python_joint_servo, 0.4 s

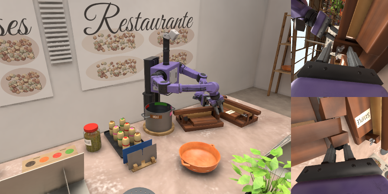R joints 95 58 88 78 75 86 -138, 632 -337 113, 29 24 -93, 69 62 37, 27. L joints 74 3 82 83 -41 42 12, 552 -247 113, 66 -75 0, -5 -4 -100, 52. Torso joints 635. Base. Camera 813 -1721 752, -47 80 -37, 87 49 -3
right.servo_j([1.664, 1.009, 1.540, 1.362, 1.306, 1.506, -2.402])
right.gripper.move(0.027)
left.servo_j([1.284, 0.049, 1.424, 1.455, -0.719, 0.724, 0.201])
left.gripper.move(0.052)
torso.move(0.635)
base.move(0.000, 0.000, 0.000)

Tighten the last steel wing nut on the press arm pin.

right.servo_j([1.665, 1.010, 1.540, 1.365, 1.303, 1.505, -2.400])
right.gripper.move(0.000)
left.servo_j([0.964, 0.042, 1.763, 1.454, -0.636, 0.563, 0.823])
